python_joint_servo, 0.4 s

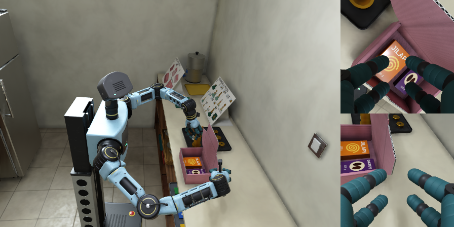R joints 63 43 -46 72 110 -71 21, 619 -159 223, 25 81 -52, 97 -17 19, 24, tips 19 -20 131, 19 20 131, -19 20 131, -19 -20 131. L joints 94 49 -85 105 -97 85 21, 527 172 198, 30 -7 -95, 77 -57 28, 18, tips 19 17 130, 19 -17 130, -19 -17 130, -19 18 130. Torso joints 662. Base. Camera 282 -998 1093, 5 84 -53, 100 -1 9
right.servo_j([1.098, 0.743, -0.805, 1.262, 1.922, -1.232, 0.358])
right.gripper.move(0.024)
right.move_thumb(0.019, -0.020, 0.131)
right.move_index(0.019, 0.020, 0.131)
right.move_middle(-0.019, 0.020, 0.131)
right.move_ring(-0.019, -0.020, 0.131)
left.servo_j([1.648, 0.854, -1.482, 1.841, -1.698, 1.475, 0.368])
left.gripper.move(0.018)
left.move_thumb(0.019, 0.017, 0.130)
left.move_index(0.019, -0.017, 0.130)
left.move_middle(-0.019, -0.017, 0.130)
left.move_ring(-0.019, 0.018, 0.130)
torso.move(0.662)
base.move(0.000, 0.000, 0.000)

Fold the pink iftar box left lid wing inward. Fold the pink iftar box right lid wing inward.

right.servo_j([1.103, 0.693, -0.822, 1.221, 1.902, -1.215, 0.346])
right.gripper.move(0.023)
right.move_index(0.019, 0.020, 0.132)
right.move_middle(-0.019, 0.020, 0.132)
right.move_ring(-0.019, -0.020, 0.132)
left.servo_j([1.682, 0.950, -1.412, 1.704, -1.664, 1.517, 0.706])
left.gripper.move(0.024)
left.move_thumb(0.019, 0.020, 0.131)
left.move_index(0.019, -0.020, 0.131)
left.move_middle(-0.019, -0.020, 0.131)
left.move_ring(-0.019, 0.020, 0.131)
